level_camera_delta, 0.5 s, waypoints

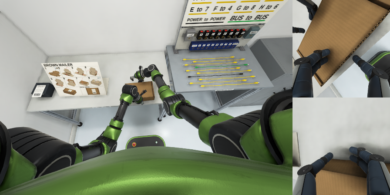R -92 838 565, -35 91 22, 93 33 13, 40, tips 0 -29 145, 12 28 146, -12 28 146. L -67 826 388, -3 88 48, 61 40 -69, 58, tips 0 37 146, 12 -36 146, -12 -41 146. Base. Camera 1678, 0 91 42, 100 0 0

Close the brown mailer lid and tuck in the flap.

R508463507500500500499t500500500i500501499m500501501 L478466498499500499475t500487500i500512500m500515500 B500500500
